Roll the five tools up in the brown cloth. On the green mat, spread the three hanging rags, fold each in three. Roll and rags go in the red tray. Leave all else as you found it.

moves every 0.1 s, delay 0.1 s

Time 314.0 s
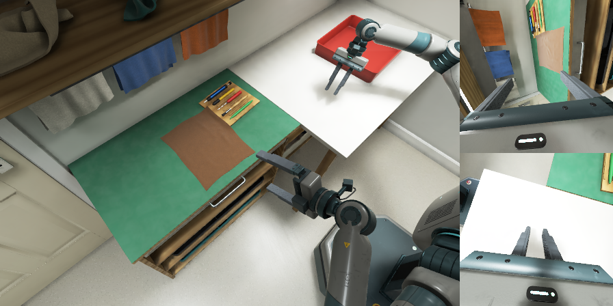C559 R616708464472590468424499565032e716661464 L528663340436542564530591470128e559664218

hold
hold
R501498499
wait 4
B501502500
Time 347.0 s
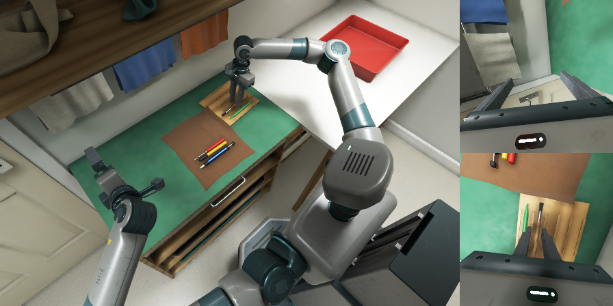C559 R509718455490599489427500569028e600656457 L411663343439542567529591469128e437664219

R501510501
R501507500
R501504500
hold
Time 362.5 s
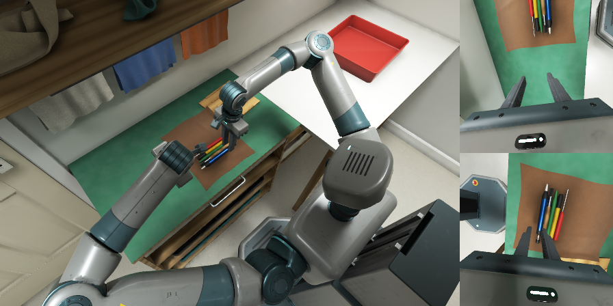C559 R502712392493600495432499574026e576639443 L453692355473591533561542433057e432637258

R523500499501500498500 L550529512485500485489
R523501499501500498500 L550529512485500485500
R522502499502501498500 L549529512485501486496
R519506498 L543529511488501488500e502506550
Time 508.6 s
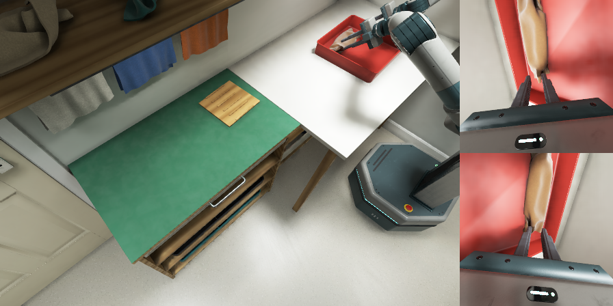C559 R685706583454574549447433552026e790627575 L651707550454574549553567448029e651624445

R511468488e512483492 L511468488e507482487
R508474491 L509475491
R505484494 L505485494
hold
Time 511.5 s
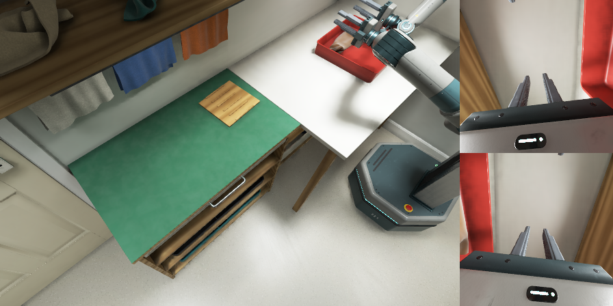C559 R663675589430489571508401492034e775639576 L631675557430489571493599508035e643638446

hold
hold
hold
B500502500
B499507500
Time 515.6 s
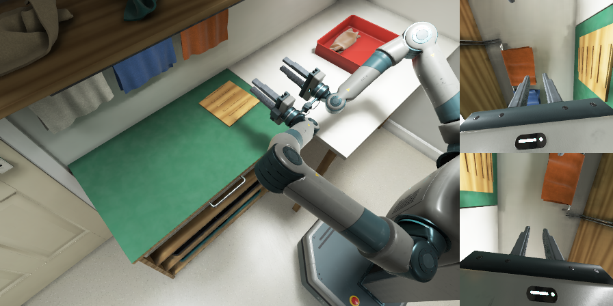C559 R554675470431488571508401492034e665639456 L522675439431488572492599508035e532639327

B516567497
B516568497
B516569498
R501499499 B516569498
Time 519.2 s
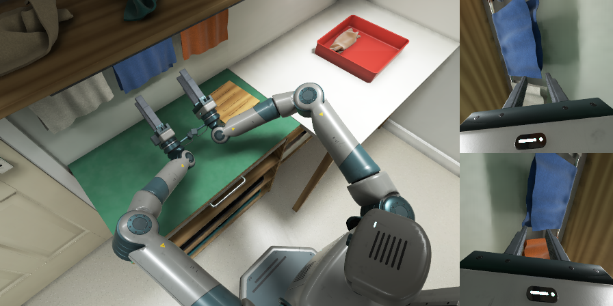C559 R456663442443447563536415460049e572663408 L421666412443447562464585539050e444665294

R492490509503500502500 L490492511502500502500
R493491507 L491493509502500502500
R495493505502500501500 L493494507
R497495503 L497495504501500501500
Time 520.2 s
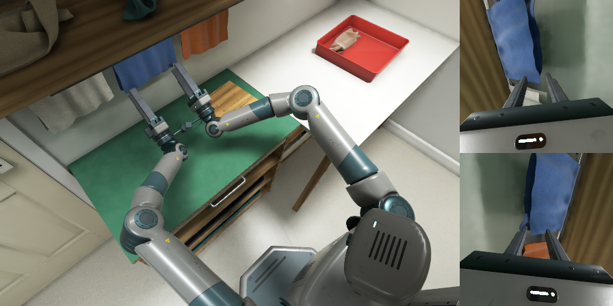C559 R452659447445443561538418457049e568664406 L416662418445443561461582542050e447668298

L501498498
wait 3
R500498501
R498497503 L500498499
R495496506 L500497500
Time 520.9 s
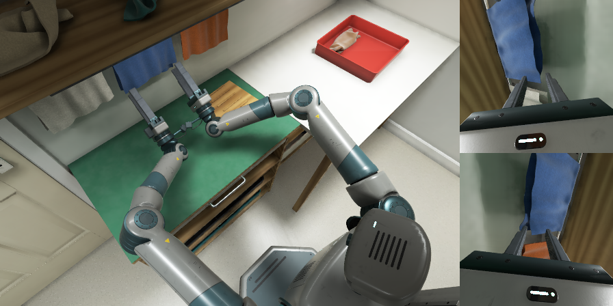C559 R452658447445443561538418457049e568664406 L416662417445443561461582542050e446668298

R494496508500500501500 L500496500
R493495509 L501495500
R493495509 L501495500
R495493507e492499495 L501494500501501500500
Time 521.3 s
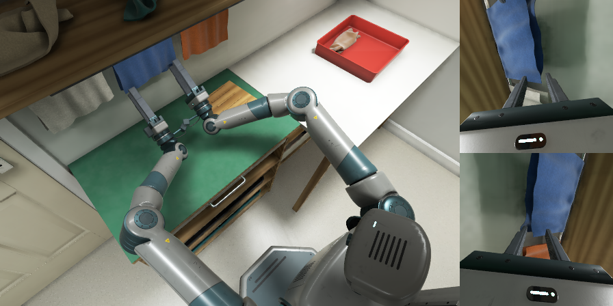C559 R450657450445442561539418457049e566665405 L416661418445443560461582542050e447667298

R497492504e494497496 L501492500
R499490501 L501490499
R500489499 L501489499500500500500
R501489499 L501489499
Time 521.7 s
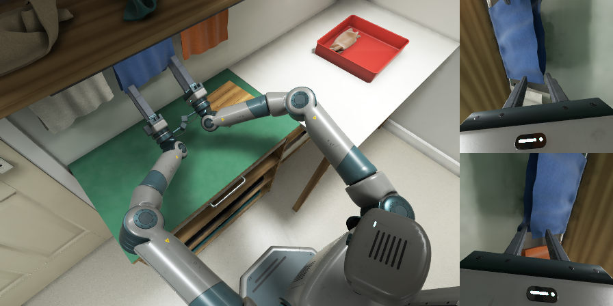C559 R448655452445442561539418457049e565664404 L416659418445442560462582543050e447666298

R502489498 L501489499e503494502
R503490497 L501490498
R504491495 L502491497
R505491494 L502491497
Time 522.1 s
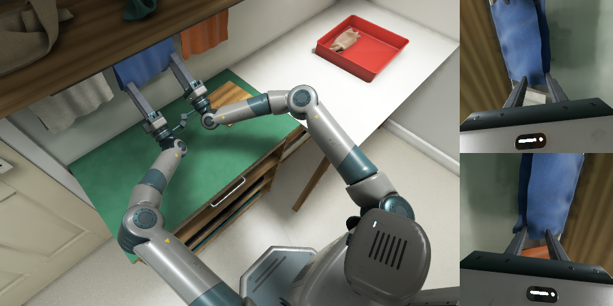C559 R449652451445442561539418457049e566662404 L416656418445442561462582543050e447664297

R505492494 L502492497
R505493494 L502493497
R504494496 L502495498
R503496497
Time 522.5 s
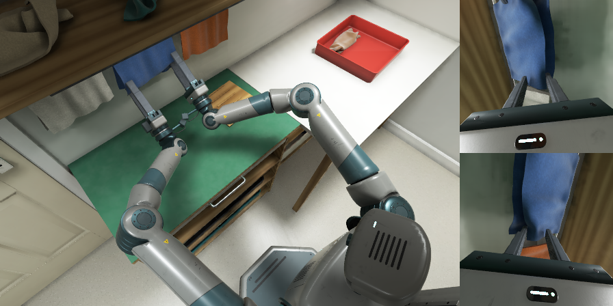C559 R450650449445442561539418457049e568660405 L416653417445442561462582543050e447662297

hold
hold
hold
hold
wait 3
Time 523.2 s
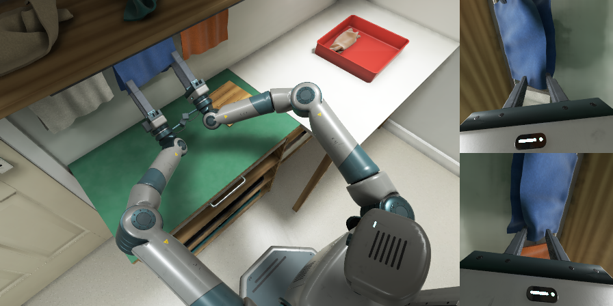C559 R450649449445442561539418457049e568659405 L417653417445442560462582543050e447662297

R501501499500500500492 L500500499500500500492
R500502500500500500484 L500502500500500500484
R500503500 L499503500
R499504500500499500492 L499504501500500500492
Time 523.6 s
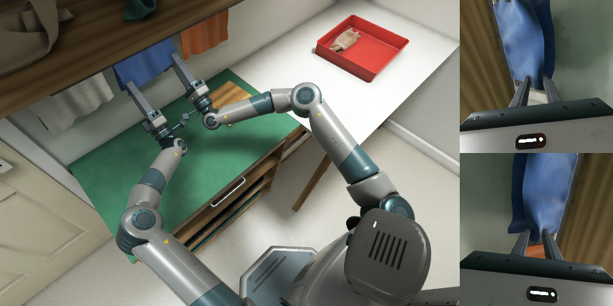C559 R450650449445442561539418457033e568660405 L416654417445442560462582543034e447662297

R499504500 L499504501
R499504500500500500492 L500504501500500500492
R500503501 L500503500
R499503500500500500491 L500503500500500501491
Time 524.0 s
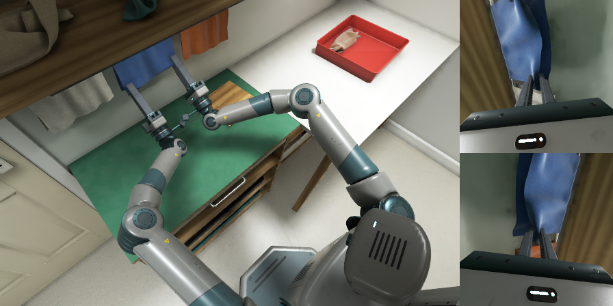C559 R450652450445443561539418458018e568661405 L416656418445443561462582543018e447664297

R499503501500500500491 L499503501500500501491
R499504501500500500495 L499503501500500500495
R499504502 L499504502500500500495
R499503501e494503497 L499504501500500500495
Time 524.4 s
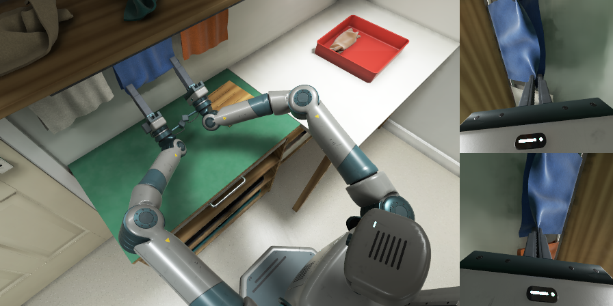C559 R449653450445443561539418458002e567662405 L415657419445442561461582543009e447665298

R499502500 L499502501500500500495
hold
L500499499
hold
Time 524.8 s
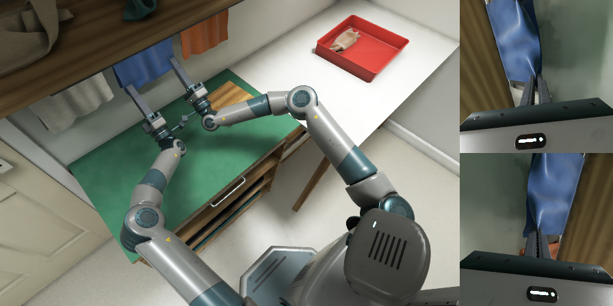C559 R449654451445443561539418458002e566663405 L415658419445442561461582543009e447666299

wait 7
R505496495499500499500 L504496495499500499500
R509494490498500498500 L508493491497500498500
R515490484496500496500 L514489484496500496500e494480487
R519488480495500495500 L518486480495500495500
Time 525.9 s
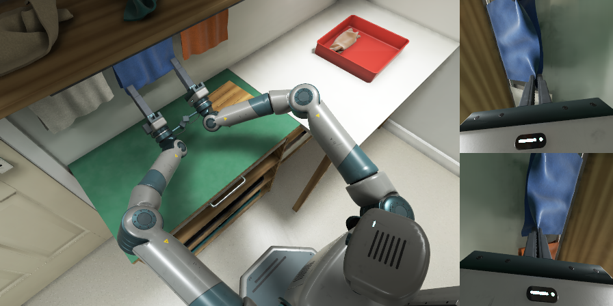C559 R450653449444445562537417459002e567661405 L416657418444445562463583541009e446665297

R521487477494500495500 L520484477494500495500
R522488476494500494500e523476504 L521485477493500495500
R522488476494500494500e522476502 L521485476494500494500
R522487476494500494500e522475501 L521484476494500494500
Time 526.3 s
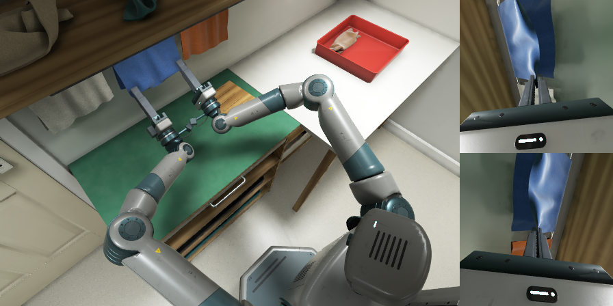C559 R457650442441453565532412465002e576653407 L423653410441453566468588535009e443655290

R523486475494500494500e521477500 L523483475494500494500
R524485474494500495500e521476499 L524482474494499495500
R525485472494500495500 L526482472494499494500
R526484472494500494500 L525482472493500494500e501473479
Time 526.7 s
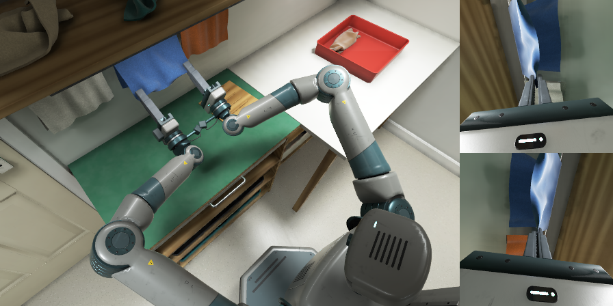C559 R465645433438462568526408472002e584644408 L431647402438462568474593528009e442646282

R526484472494500494500 L525481472493500494500e502473479
R526484472494500494500 L525481472494500494500e504473480
R525485471493500494500 L526481472494500494500e505475481
R525485472493501494500 L526482472494500494500e506475482
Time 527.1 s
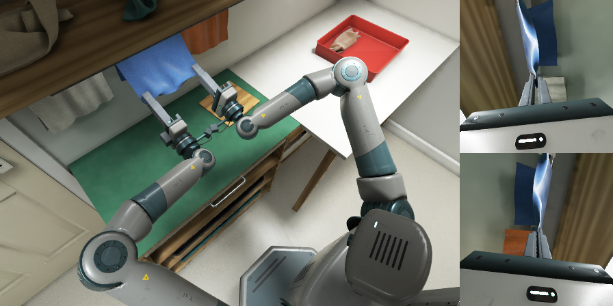C559 R474640424435471570519404479002e592636406 L439641392435472571481596520009e443636274

R526485471493501494500 L526482471494500494500e506476481
R526486471493500494500 L526483470493500494500e507476482
R527487471493500493500 L526486470492500494500e509476482
R527488470492500493500 L527487471492500493500
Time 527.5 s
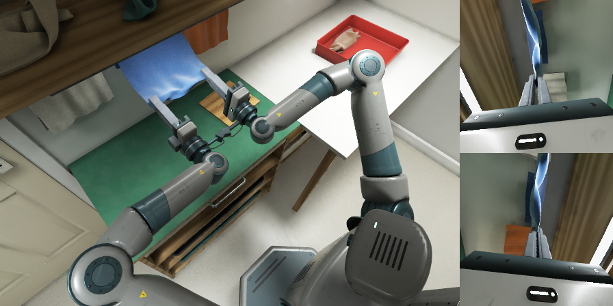C559 R483635414434482573512402487002e599627403 L448635382434483573488598513009e445627267

R527490469491500492500 L528489470492499492500
R527490469491500492500e519476485 L528490469491499492500
R528491469491501492500e520475484 L528491469491500492500
R529491469491501492500e519476484 L528491469491500492500
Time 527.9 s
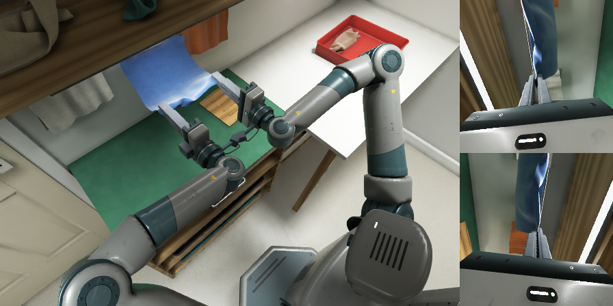C559 R492632404432496574503400497002e607619399 L457632372433496574497600503009e448619261

R528491468491500492500e519478484 L528491469491500492500
R527491470491500491500 L527491470491500492500
R520492479489500489500 L520492478489499490500
R511493488487500487500 L511493487487499488500
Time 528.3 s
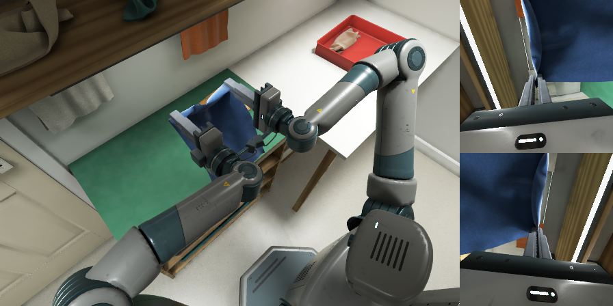C559 R502629393433510573493401507002e614611393 L467629362433510574507599492009e452611254

R502495497485500486500 L502495497485500486500e507491491
R496496503484500487500 L497496504485500486500
R490498510486500489500 L490497510487500487500
R485498516489500491500 L485498517490501490500
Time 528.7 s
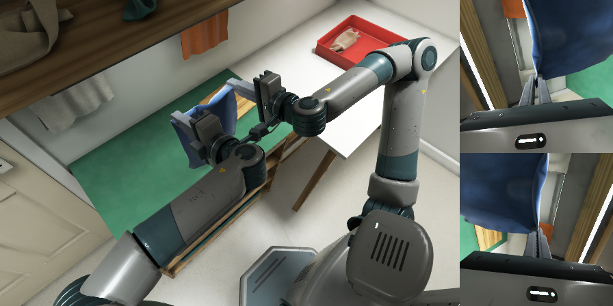C559 R502628393437533570478406525002e617607390 L467628361436533569522594475009e455607250

R479501523493500494500 L479501523493501493500
R475502527495500495500e482507505 L475503527495500496500
R473503529497500497500e481508505 L473503529497500497500
R473503530497500497500e479508505 L473503530498500498500
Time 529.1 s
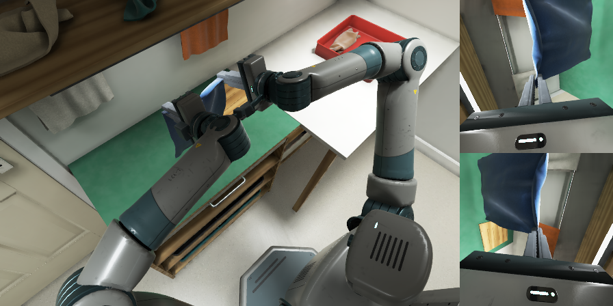C559 R495628401440545566470411533002e612608391 L460628370440545566530589466009e454609254

R473503530497500498500e478510506 L473502530498500498500
R473503530497500498500e477510506 L473503530497500498500
R473503530498500498500 L473503530497500497500
R473503530498500498500 L473503529498500497500
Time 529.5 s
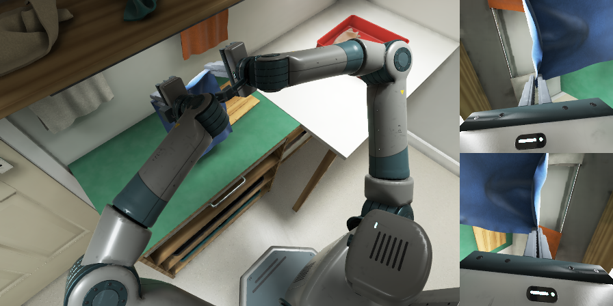C559 R485630412442550564467413537002e605611392 L450630380441550564533587463009e454613262

R473504529498500498500 L473504528498500498500
R474505527498500498500 L474505528498500498500e502510523
R476505526498500498500 L475506526
R477506525 L477507525499500499500
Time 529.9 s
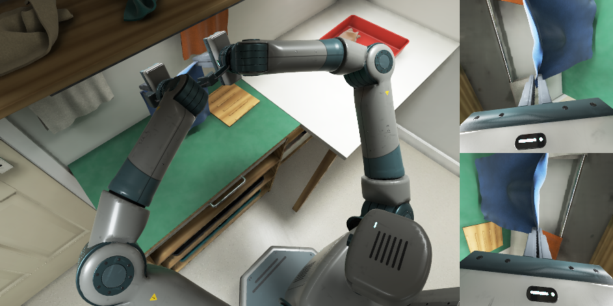C559 R475632422443554563464416540002e596614394 L441632391443554562536584460009e454616269

R478507525499500499500 L478507524499500499500
R478508524499500499500e476511500 L478507524499500499500
R478507524499500499500e475511498 L478508524499500499500
R479507523499500499500e474511497 L479507523499500499500
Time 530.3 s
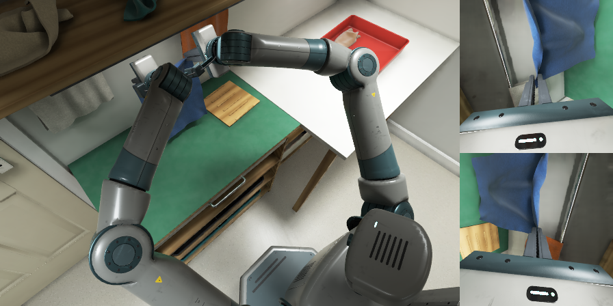C559 R467635431444556562462417541002e588618394 L433635399444556561538583458009e455620277

R482506519 L482506520
R486505515499500500500 L486504515
R493502509 L492502508500500500500
L497500503
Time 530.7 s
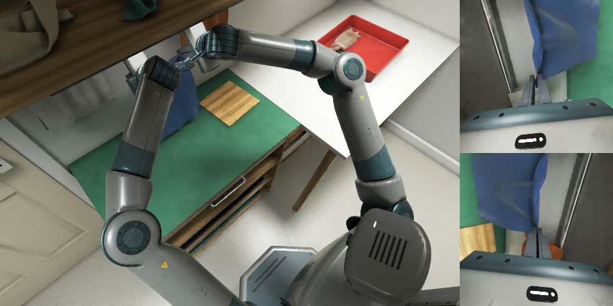C559 R461637438445557561462418543002e581621393 L426637406445558560539582457009e457624284

R500499500
hold
hold
hold
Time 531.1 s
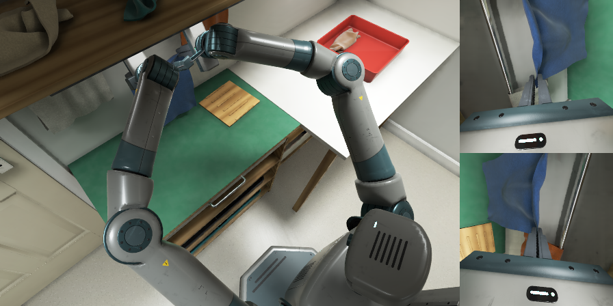C559 R461637438445557561462418542002e580622393 L426637407445558560539582457009e457624285

hold
hold
hold
hold
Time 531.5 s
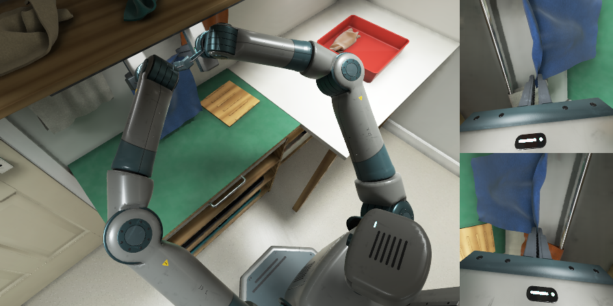C559 R461637438445557561462418542002e580622393 L426637407445558560539582457009e457624285

hold
hold
hold
hold
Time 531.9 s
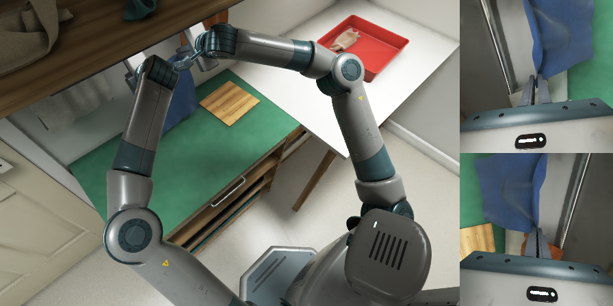C559 R461637438445557561462418542002e580622393 L426637407445558560539582457009e457624285

hold
hold
hold
hold
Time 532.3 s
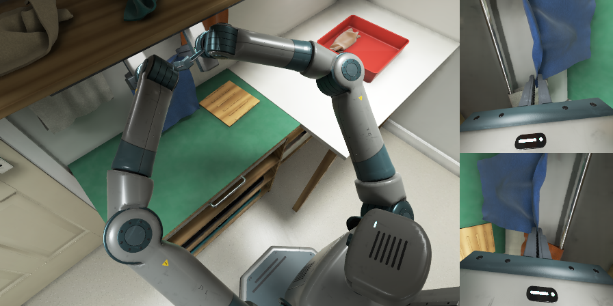C559 R461637438445557561462418542002e580622393 L426637407445558560539582457009e457624285

hold
hold
hold
hold
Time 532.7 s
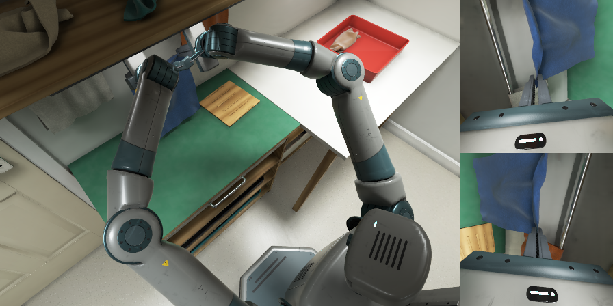C559 R461637438445557561462418542002e580622393 L426637407445558560539582457009e457624285

hold
hold
hold
hold
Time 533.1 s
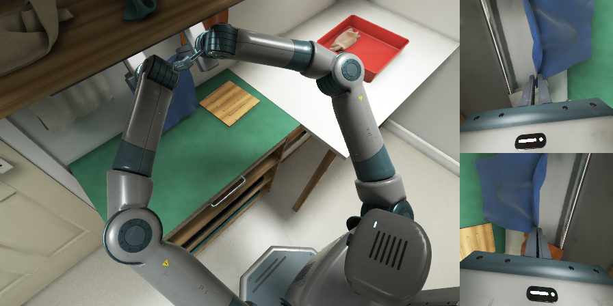C559 R461637438445557561462418542002e580622393 L426637407445558560539582457009e457624285

hold
hold
hold
hold
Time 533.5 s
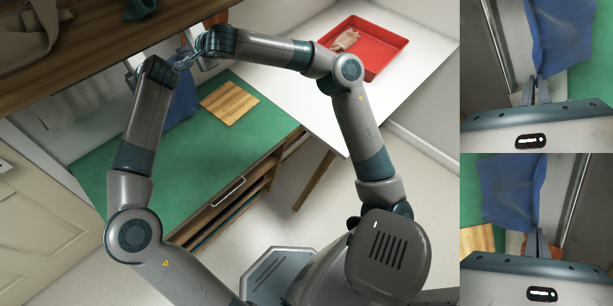C559 R461637438445557561462418542002e580622393 L426637407445558560539582457009e457624285

hold
hold
hold
hold
